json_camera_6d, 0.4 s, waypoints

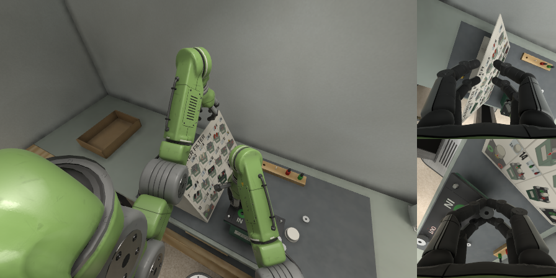R 107 231 713, 1 68 74, -26 -71 66, 0, tips 19 -6 146, 18 7 146, -18 6 146, -18 -6 146. L -15 -96 711, 10 39 91, 99 5 -13, 22, tips 19 19 147, 18 -19 146, -18 -19 147, -18 19 146. Base. Camera 1644, 0 -67 -74
{"right": {"position": [0.107, 0.231, 0.713], "rotation": [-0.966, 0.194, -0.170, -0.258, -0.710, 0.655], "gripper": 0.000, "thumb": [0.019, -0.006, 0.146], "index": [0.018, 0.007, 0.146], "middle": [-0.018, 0.006, 0.146], "ring": [-0.018, -0.006, 0.146]}, "left": {"position": [-0.015, -0.096, 0.711], "rotation": [0.100, -0.918, 0.384, 0.990, 0.055, -0.127], "gripper": 0.022, "thumb": [0.019, 0.019, 0.147], "index": [0.018, -0.019, 0.146], "middle": [-0.018, -0.019, 0.147], "ring": [-0.018, 0.019, 0.146]}, "base": [0.000, 0.000, 0.000]}

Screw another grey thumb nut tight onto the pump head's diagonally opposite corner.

{"right": {"position": [0.108, 0.232, 0.713], "rotation": [-0.869, -0.364, 0.337, 0.496, -0.639, 0.588], "gripper": 0.000, "thumb": [0.019, -0.003, 0.145], "index": [0.018, 0.002, 0.144], "middle": [-0.018, -0.001, 0.143], "ring": [-0.018, -0.002, 0.144]}, "left": {"position": [-0.015, -0.096, 0.711], "rotation": [0.100, -0.918, 0.384, 0.990, 0.055, -0.127], "gripper": 0.022, "thumb": [0.018, 0.019, 0.146], "index": [0.018, -0.019, 0.146], "middle": [-0.018, -0.020, 0.146], "ring": [-0.018, 0.019, 0.146]}, "base": [0.000, 0.000, 0.000]}
